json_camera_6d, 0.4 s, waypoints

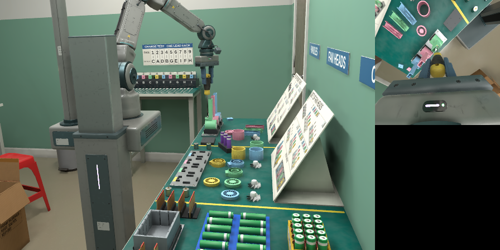R 96 -208 1721, 4 97 23, -80 17 -58, 31. Base. Camera 1285, -4 -97 -24
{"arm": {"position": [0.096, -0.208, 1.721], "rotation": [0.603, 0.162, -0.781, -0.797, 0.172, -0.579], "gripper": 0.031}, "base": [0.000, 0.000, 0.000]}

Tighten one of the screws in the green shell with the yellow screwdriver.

{"arm": {"position": [0.097, -0.209, 1.725], "rotation": [0.998, -0.059, 0.029, 0.042, 0.238, -0.970], "gripper": 0.000}, "base": [0.000, 0.000, 0.000]}
